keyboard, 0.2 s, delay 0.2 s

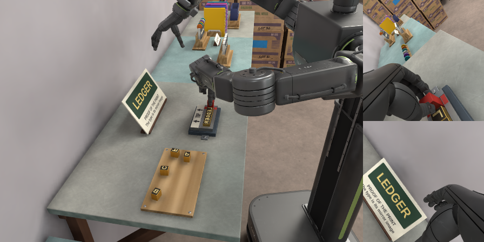R -68 395 1051, 0 100 0, -100 0 -8, 81, tips 13 -10 103, 18 89 104, 3 90 105, -11 90 102, -24 88 86. L 76 581 962, 0 100 0, -20 0 -98, 9, tips 13 -27 104, 20 -49 106, 6 -50 104, -8 -36 47, -18 -35 43. Base. Camera 639, -3 57 82, 100 5 0

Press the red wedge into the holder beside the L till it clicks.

L> r2 x9 thumb -5 29 23 index 4 -17 10 middle 1 -15 11
